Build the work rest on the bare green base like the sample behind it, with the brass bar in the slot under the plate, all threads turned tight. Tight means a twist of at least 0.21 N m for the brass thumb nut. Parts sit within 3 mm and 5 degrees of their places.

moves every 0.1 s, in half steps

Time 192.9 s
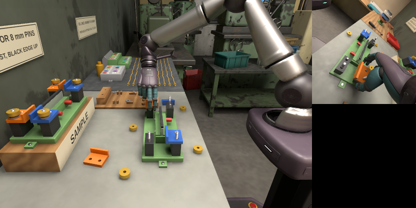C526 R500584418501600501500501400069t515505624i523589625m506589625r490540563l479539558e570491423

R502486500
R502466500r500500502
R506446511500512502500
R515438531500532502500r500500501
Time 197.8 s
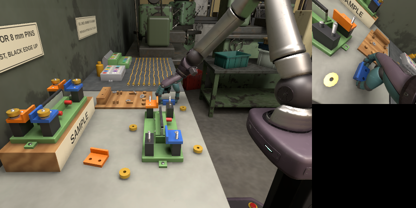C526 R519600456500600500400500493053t515511624i523580625m506580625r490540564l479539557e591482424

Rr500500497
Rt502525496i499487499m500488498r500500497l501501497
hold
Rt501525496i499487498r500500497
Rr500500497l500500498
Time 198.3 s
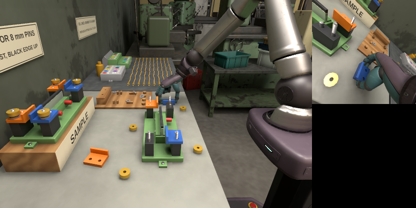C526 R518600456500600500400500493052t515512624i523579626m506579625r490540560l480540554e591482424

hold
hold
R502500500i499488498r500501498l500501499
R502494500
R502480500500506500500
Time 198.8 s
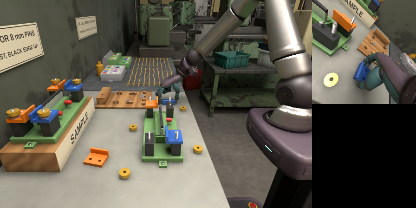C526 R518600456500600500400500493052t515512624i523579625m506579625r491540557l479541552e591482424

R500462498500516500500r499501499l500501499
R497436491500540500500
R495420483500560500500
R490422474502568500500r500502499
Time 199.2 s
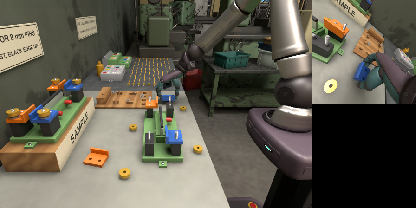C526 R518592455500600499401500511052t515512624i523579625m506579625r490541556l478541551e592477415

R485432465502564500500
R480444460502560500500
R480452458500554500500
R480462458500548502500
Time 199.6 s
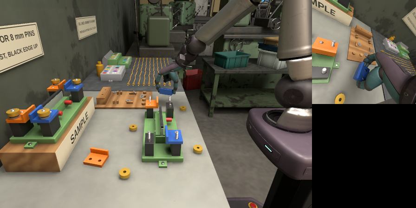C526 R515583449501600500410501544052t515512624i523579625m506579625r490543556l478542551e590472397

R484468459500544502500e489492417
R485472457500540502500e490496423
R485474457500540502500e490500425
R489476456500540502500e492502424
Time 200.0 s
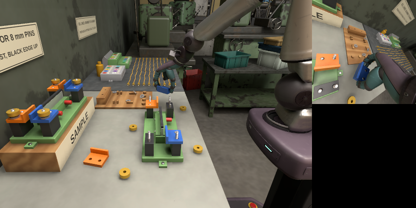C526 R513578443500600500423501564052t515512624i523579625m506579625r490543556l478542551e588471384

R493476452500544500500e496504422
R498474451500546500500e502504425
R502472450502548500500e508504435
R505472442502554500500e514504439
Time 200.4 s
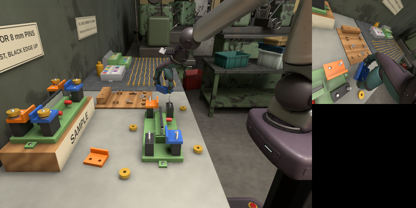C526 R512575435501600499441501580052t515512624i523579625m506579625r490543556l478542551e588472372

R511468429502570500500e514506435
R517470422502580502500e507512428
R518482424502580502500e492518426
R518500440502568502500e476524433
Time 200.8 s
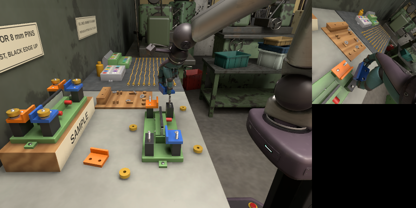C526 R514571423500600500476500597052t515512624i523579625m506579625r490543556l478542551e590473361

R512516463500548500500e467524450
R507524481500528500500e469520467
R503518492498514500500
R502508498
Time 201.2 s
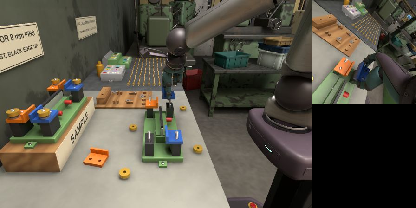C526 R515574418500600501498499600052t515512624i523579625m506579625r490543556l478542551e585476354

hold
hold
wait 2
Rt503525496m499488497
hold
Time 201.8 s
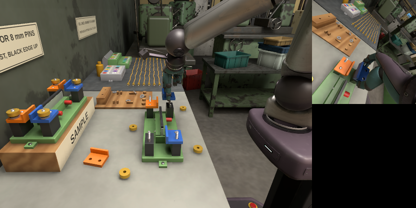C526 R515574418500600500499500600052t515512625i523579625m506579625r490543556l478542551e584476354

hold
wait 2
R504498503
R503498505
hold
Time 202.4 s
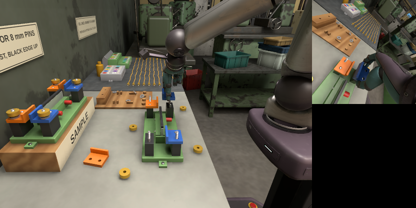C526 R515574418500600500499500600052t516512625i523579625m506579625r490543556l478542551e584476354

hold
Rt500525495
hold
hold
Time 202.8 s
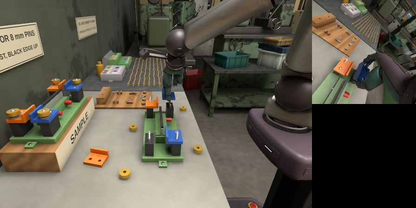C526 R515574419500600500499500600052t515512624i523579625m506579625r490543556l478542551e584476354

R501498504498498498500
R501500506
R501500506496496497500
R501502504
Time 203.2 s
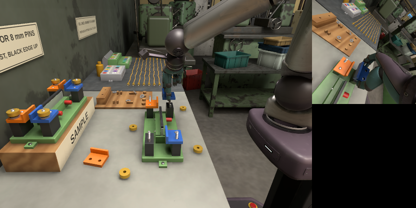C526 R515575419501600499497501600052t515512624i523579625m506579625r490543556l478542551e584476355

hold
R502502502500500500500
R502502502
R502504500
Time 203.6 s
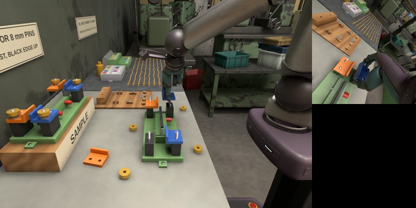C526 R515575419501600499497501600052t515512624i523579625m506579625r490543556l478542551e583477355

R504504501
R504506501
hold
hold
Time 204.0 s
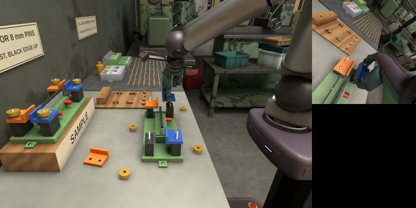C526 R515576419501600499497501600052t515512624i523579625m506579625r490543556l478542551e583477355

hold
hold
R502512502500502500500
R500524502502502500500
R500530502
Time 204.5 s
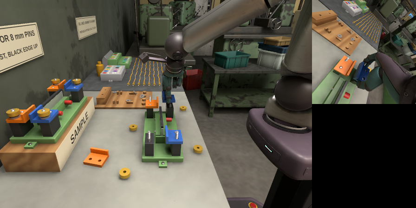C526 R515578419501600499498501600052t515512624i523579625m506579625r490543556l478542551e581478354

R502528500
R504524501
R504522501
hold
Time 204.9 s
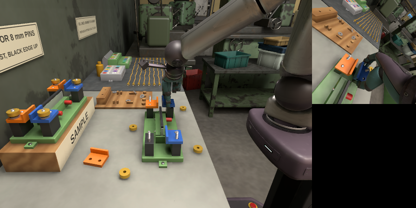C526 R515583419501600500498500600052t515512624i523579625m506579625r490543556l478542551e578480352

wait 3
R504502503t500513499i500494500m500494499
Rt499500500i500499500m500499500
Rt500498500i500502500m500502500
Rt500496500i500504500m500504500
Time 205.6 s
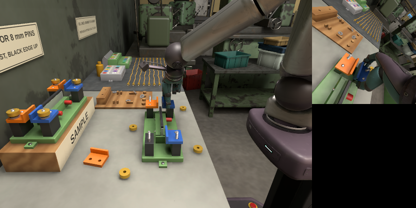C526 R515584419501600500498500600055t515509624i523580625m506580625r490543556l478542551e577480352

R502500500t500493500i500509500m500510500r500499502l500499501
Rr500497503l501497503
Rt500497500m500505500r500498506l500498505
Rr500499504l500499503
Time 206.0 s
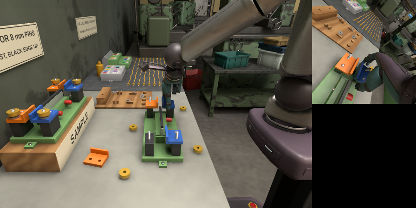C526 R515584419501600500498500600070t515503624i523589625m506589625r490540559l479539554e577480352

Rt500501500r500500503l500500502
Rr500501504l500501503
R502488502
R502466502r500500502
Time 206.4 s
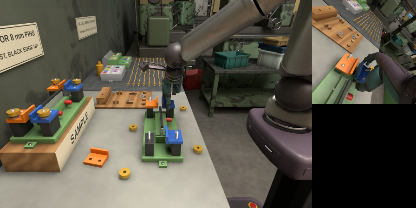C526 R515584419501600500498500600070t515504624i523589625m506589625r490541564l478540558e577480352

R495446493500492500500r500500502l501500501
R481434477500480500500r500499501
R459440451500460500500
R433460423500442500500l500499501
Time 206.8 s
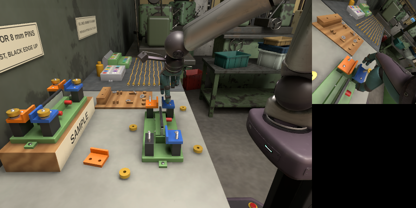C526 R512575416501600500488500599070t515504624i523589625m506589625r490540566l479540559e584476355

R413484399500430502500
R399504385498428502500
R392514377498432502500
R390522375498434502500
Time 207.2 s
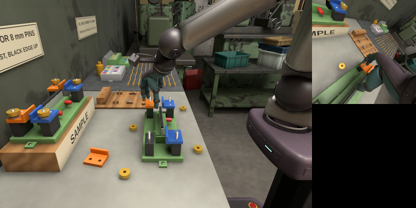C526 R496574399501600500452501588070t515504624i523589625m506589625r490540566l478539559e585476355

R391524373500434502500
R391526373500434502500
R393526373500434502500
R393530373498430502500
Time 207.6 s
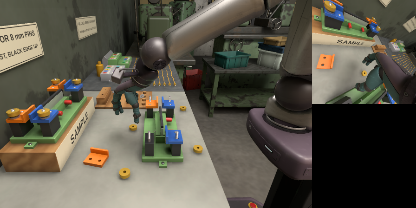C526 R478578378501600501423500564070t515504624i523589625m506589625r490540566l478539559e576480353

R397538382498432502500
R407548396498436502500
R429554422498446502500
R457556451497462504500
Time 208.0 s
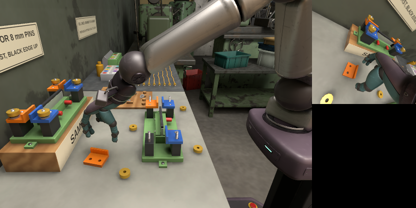C526 R463585361501600501406501533070t515504624i523589625m506589625r490540566l478539559e564486355

R479546476497476504500
R493530491
hold
hold
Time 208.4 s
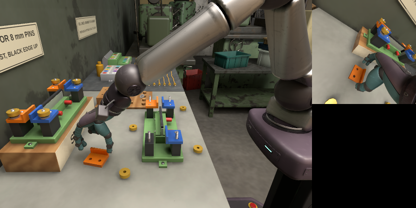C526 R460591357500600500403500523070t515504624i523589625m506589625r490540566l478539559e560488357

R502500502500500500500
hold
hold
R502520502
R502540502
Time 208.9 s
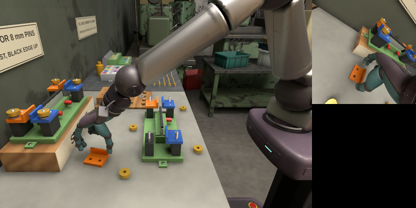C526 R460592357500600500403500523070t515504624i523589625m506589625r490540566l478539559e559489356

R502552502
R502548502
R502532502
hold
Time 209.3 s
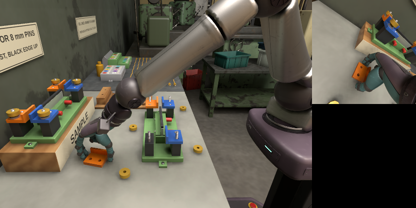C526 R460600357500600500403500523070t515504624i523589625m506589625r490540566l478539559e556492354

hold
Rm501501500
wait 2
Rt500506500i500495500m500495500
hold
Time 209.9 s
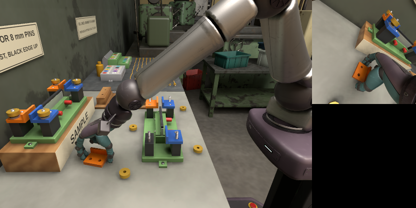C526 R459600357500600500403500523067t515505624i523587625m506587625r490540566l478539559e556492354

hold
Rt500506500i500495500m500495500
Ri500495500m500495500
Rt500505500i500495500
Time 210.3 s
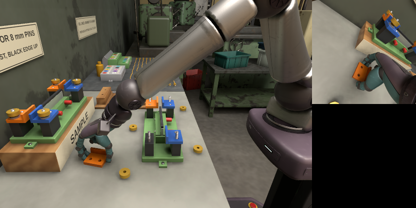C526 R459600357500600500403500523058t514509624i523583625m506582625r490540566l478539559e556492354

Rt500505500i500495500m500501500
Ri500495500
Rt501500500i500495500
Rt501505500i500498500m500498500
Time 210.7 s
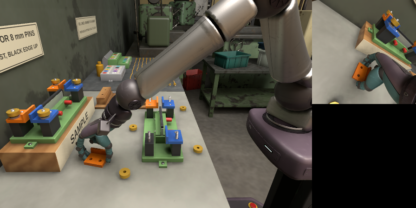C526 R459600357500600500403500523057t515510624i524581625m506583625r490540566l478539559e556492354

Rt501514499i500494499m500493499r500500498l501501498
Rt502523497i499490499m500489498r500500497
Rt502525496i499488498m500489498l501500497
Rt502525496i499488499m500489498r500500497l500500498
Ri499487498r500500497l500500498
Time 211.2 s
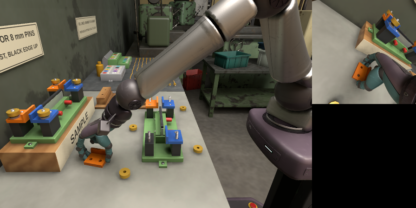C526 R459600357500600500403500523053t515512624i524580625m506580625r490540563l479539557e556492354

Ri499487499l500500498
Rr500500497l501501498
hold
Rt502525496r500501497l500501498
R502498502
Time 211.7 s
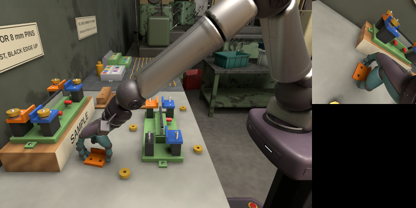C526 R459600357500600500403500523053t515512624i524580625m507580625r491541558l479541553e556492354

R504492503
R504476503500506500500r499501498l500501498
R510454504500518500500
R530426505500540500500
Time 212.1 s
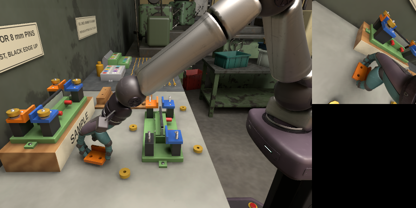C526 R460596358500600500404500528052t515512624i524580626m507580625r490542556l478542551e558491353

R553406509500560500500m499489498r500502499
R577406510500578500500
R595412515500590500500
R610422520502596500500
